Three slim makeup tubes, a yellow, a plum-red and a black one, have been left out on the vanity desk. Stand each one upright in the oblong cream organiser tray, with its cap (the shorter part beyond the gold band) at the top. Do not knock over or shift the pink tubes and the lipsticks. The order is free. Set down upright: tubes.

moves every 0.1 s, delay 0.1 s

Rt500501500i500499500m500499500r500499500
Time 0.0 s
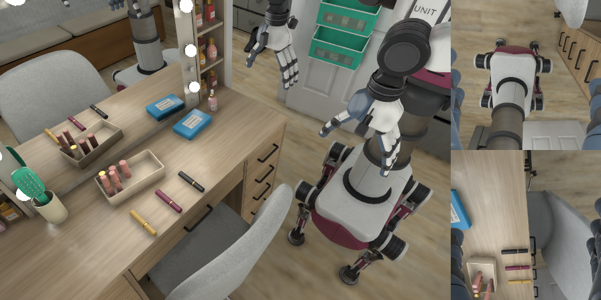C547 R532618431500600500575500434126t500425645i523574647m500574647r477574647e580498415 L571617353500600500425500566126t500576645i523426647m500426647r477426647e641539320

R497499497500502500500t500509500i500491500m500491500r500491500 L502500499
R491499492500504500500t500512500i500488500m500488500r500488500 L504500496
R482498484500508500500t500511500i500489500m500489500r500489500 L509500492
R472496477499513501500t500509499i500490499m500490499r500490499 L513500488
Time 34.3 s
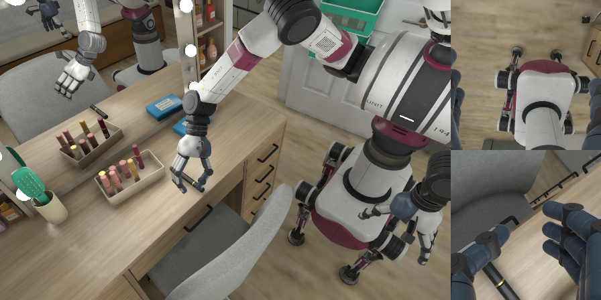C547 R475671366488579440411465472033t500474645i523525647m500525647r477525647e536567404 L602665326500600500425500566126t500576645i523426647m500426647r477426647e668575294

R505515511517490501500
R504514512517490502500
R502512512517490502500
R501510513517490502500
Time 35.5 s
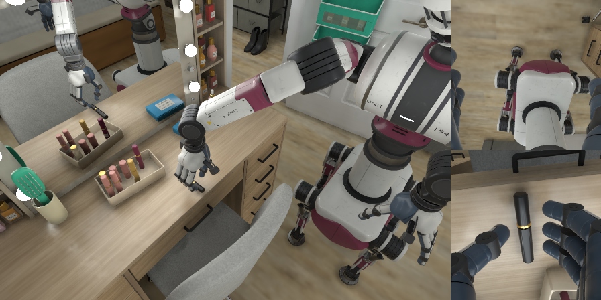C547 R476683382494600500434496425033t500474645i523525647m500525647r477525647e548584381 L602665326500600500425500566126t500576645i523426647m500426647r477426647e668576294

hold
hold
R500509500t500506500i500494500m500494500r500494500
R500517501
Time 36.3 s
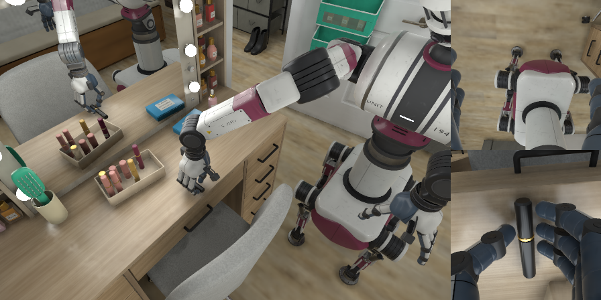C547 R476691383494600501435497424019t500481645i523518647m500517647r477517647e546589380 L602665326500600500425500566126t500576645i523426647m500426647r477426647e668576294

R500504500t500506500i500494500m500494500r500494500
Rt500502499i500499499m500498499r500498499
R500503500t500506497i500497498m500497498r500497498
Rt500510496i500495498m500495498r500495498
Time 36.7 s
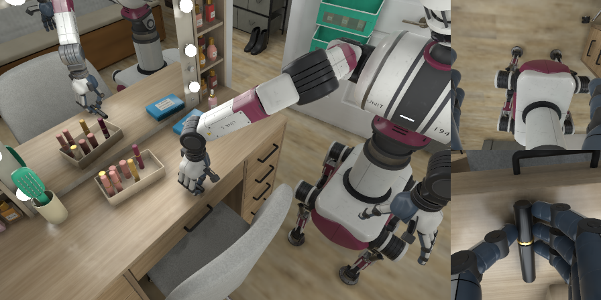C547 R476692382493600501435496424013t500483646i523514648m500514648r477514648e545590380 L602665326500600500425500566126t500576645i523426647m500426647r477426647e668575294

Rt500512495i500494498m500494498r500494498
hold
hold
R500498500498502500500
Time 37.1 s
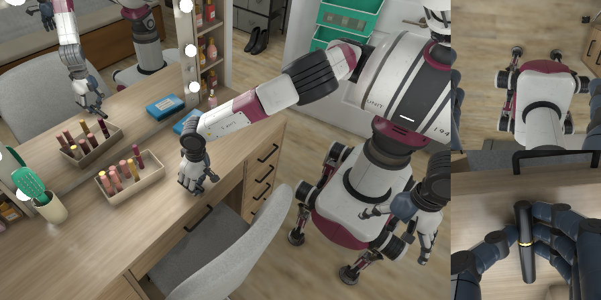C547 R476692382494600501435496424012t500484645i523514647m500514647r477514647e545590380 L602665326500600500425500566126t500576645i523426647m500426647r477426647e668576294

R500493501495504501500
R498485503491508502500
R496479504488511503500e495471518
R493477505486513503500e494470521
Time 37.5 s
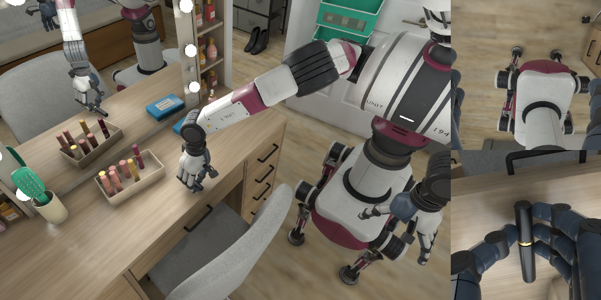C547 R475688383491599492429488431012t500484645i523514647m500514647r477514647e545586382 L602665326500600500425500566126t500576645i523426647m500426647r477426647e668576294

R490478505485513503500e493473522
R487479506485513503500e489476525
R485479507486513503500
R485480509486513503500
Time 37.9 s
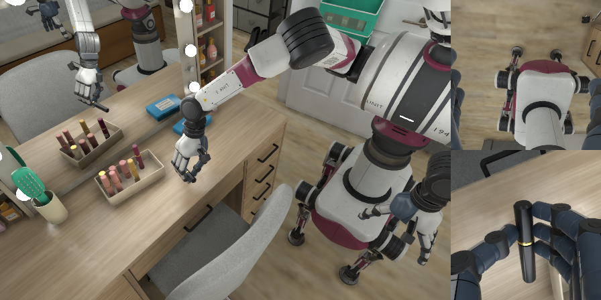C547 R471680384484596476419473447012t500484645i523514647m500514647r477514647e542574391 L602665326500600500425500566126t500576645i523426647m500426647r477426647e668576294

R485481508485513503500
R485484508485513503500
R485486508486512503500
R486487507486512503500
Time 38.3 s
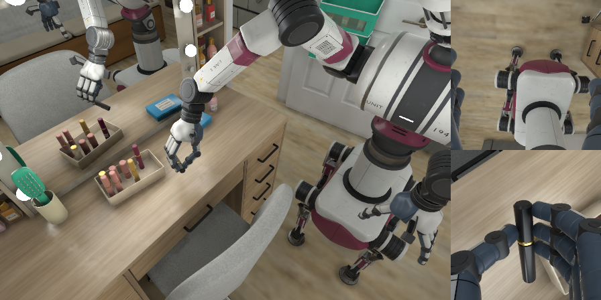C547 R464671388472587459412460474012t500484645i523514647m500514647r477514647e537566403 L602665326500600500425500566126t500576645i523426647m500426647r477426647e668576294

R486487507486513504500
R487489507486513504500
R488491506486513503500
R488493506485513503500
